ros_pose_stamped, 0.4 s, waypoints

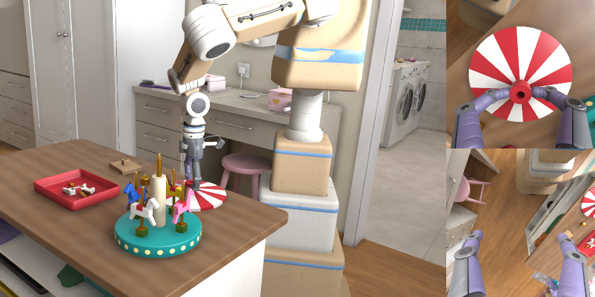R 364 -186 1093, 0 0 -100, 0 100 0, 126, tips 0 -74 146, 0 74 147. L 309 297 737, 0 0 -100, -44 90 0, 30, tips 0 23 131, 0 -23 131. Base. Camera 96 1317 1177, 12 -95 -30, -99 -14 5
right_pose: {position: {x: 0.3640, y: -0.1865, z: 1.0929}, orientation: {x: 0.000, y: -1.000, z: 0.000, w: 0.001}}
right_gripper: {position: 0.1261}
right_thumb: {thumb_x: 0.0000, thumb_y: -0.0744, thumb_z: 0.1461}
right_index: {index_x: 0.0000, index_y: 0.0736, index_z: 0.1467}
left_pose: {position: {x: 0.3093, y: 0.2967, z: 0.7374}, orientation: {x: 0.223, y: -0.975, z: 0.000, w: 0.001}}
left_gripper: {position: 0.0297}
left_thumb: {thumb_x: 0.0000, thumb_y: 0.0232, thumb_z: 0.1307}
left_index: {index_x: 0.0000, index_y: -0.0231, index_z: 0.1313}
base: {forward: 0.0000, left: 0.0000, turn_left: 0.000}

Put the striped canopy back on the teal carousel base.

right_pose: {position: {x: 0.3639, y: -0.1864, z: 1.0929}, orientation: {x: 0.000, y: -1.000, z: 0.000, w: 0.002}}
left_pose: {position: {x: 0.3095, y: 0.2984, z: 0.7624}, orientation: {x: 0.223, y: -0.975, z: 0.000, w: 0.001}}
left_gripper: {position: 0.0128}
left_thumb: {thumb_x: 0.0000, thumb_y: 0.0139, thumb_z: 0.1263}
left_index: {index_x: 0.0000, index_y: -0.0089, index_z: 0.1244}
